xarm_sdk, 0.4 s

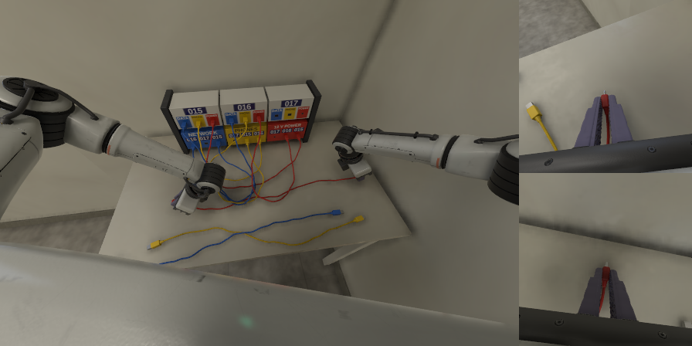R 580 -316 30, 19 -53 -83, -94 -33 0, 13. L 373 334 35, 4 67 -75, 100 -4 1, 13. Base. Camera 142 10 579, 58 8 -81, 14 -99 0
right.set_servo_cartesian([579.5, -316.1, 29.7, -179.8, -34.2, -70.7])
right.set_gripper_position(85)
left.set_servo_cartesian([372.6, 333.6, 34.5, 179.0, -41.8, 88.3])
left.set_gripper_position(85)
base.move(0.0, 0.0, 0.0)

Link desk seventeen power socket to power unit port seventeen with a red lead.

right.set_servo_cartesian([554.7, -312.0, 63.2, -180.2, -34.1, -63.3])
right.set_gripper_position(51)
left.set_servo_cartesian([332.1, 277.2, 74.6, 179.5, -42.0, 78.3])
left.set_gripper_position(52)
base.move(0.1, 0.1, 0.0)
